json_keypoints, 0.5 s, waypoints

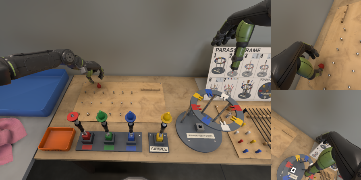R 423 -252 412, 0 0 -100, 100 0 0, 96, tips 15 -12 123, 21 106 124, 4 106 125, -13 107 122, -28 104 102. L 629 217 108, 2 2 -100, -75 66 0, 38, tips 15 -20 125, 24 -73 126, 6 -73 125, -10 -40 66, -21 -40 59. Base. Head 0 49. Camera 101 0 618, 66 0 -75, 0 -100 0
{"right": {"points": [423.0, -252.3, 532.0, 364.8, -252.3, 412.1, 480.8, -252.4, 411.9], "thumb": [14.9, -12.0, 123.1], "index": [21.1, 105.6, 124.2], "middle": [3.9, 106.3, 125.3], "ring": [-12.6, 106.7, 121.6], "little": [-28.2, 104.4, 102.2]}, "left": {"points": [627.1, 214.8, 227.7, 607.7, 236.5, 107.8, 650.8, 198.3, 107.8], "thumb": [14.7, -20.5, 124.5], "index": [24.2, -73.0, 125.8], "middle": [6.4, -73.3, 125.2], "ring": [-9.8, -40.3, 66.0], "little": [-21.2, -39.6, 59.2]}, "base": [0.0, 0.0, 0.000], "head": [-0.001, 0.850]}

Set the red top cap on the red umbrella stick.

{"right": {"points": [423.1, -252.9, 531.8, 364.8, -252.8, 411.9, 480.8, -252.9, 411.7]}, "left": {"points": [669.1, 232.1, 175.4, 644.7, 245.9, 55.2, 693.8, 216.3, 55.5], "thumb": [14.7, -20.6, 124.3], "index": [24.2, -73.1, 125.8], "middle": [6.3, -73.6, 125.2], "ring": [-9.9, -40.4, 66.1], "little": [-20.9, -39.6, 59.2]}}
